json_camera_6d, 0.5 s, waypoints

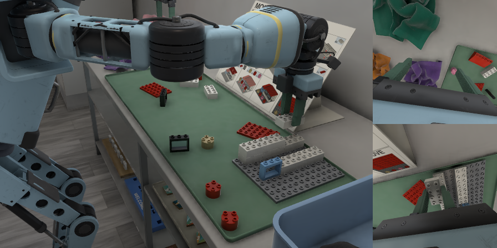R 253 -16 849, 0 87 50, 43 45 -78, 30. L -82 -412 1384, 0 87 49, 44 44 -78, 110. Base. Camera 490, 0 -87 -50
{"right": {"position": [0.253, -0.016, 0.849], "rotation": [0.904, -0.213, 0.372, 0.429, 0.448, -0.785], "gripper": 0.030}, "left": {"position": [-0.082, -0.412, 1.384], "rotation": [0.898, -0.219, 0.382, 0.440, 0.444, -0.780], "gripper": 0.110}, "base": [0.000, 0.000, 0.000]}

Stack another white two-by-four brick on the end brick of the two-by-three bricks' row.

{"right": {"position": [0.263, 0.009, 0.847], "rotation": [0.892, -0.226, 0.392, 0.452, 0.443, -0.774], "gripper": 0.000}, "left": {"position": [-0.082, -0.412, 1.385], "rotation": [0.898, -0.219, 0.382, 0.440, 0.444, -0.780], "gripper": 0.110}, "base": [0.000, 0.000, 0.000]}
